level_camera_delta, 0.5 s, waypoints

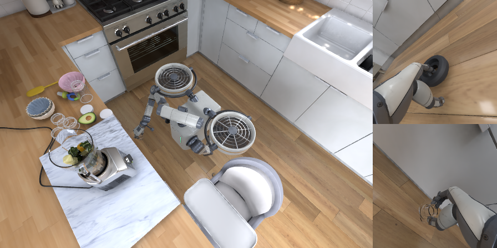R -413 1564 794, -11 99 9, -70 -1 -71, 29, tips 15 23 124, 23 68 125, 7 66 125, -10 43 55, -22 42 51. L 332 1787 914, 6 99 14, -50 16 -85, 72, tips 15 -11 124, 24 -99 125, 6 -96 125, -10 -40 66, -22 -39 60. Camera 1825, 1 86 51, 100 -1 0

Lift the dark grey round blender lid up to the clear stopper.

R500500500500500500485t503523494i498485495m499493498r500500500l501499501 L498501495503500496495t500496500i500500500m500501500r500500500l500501500
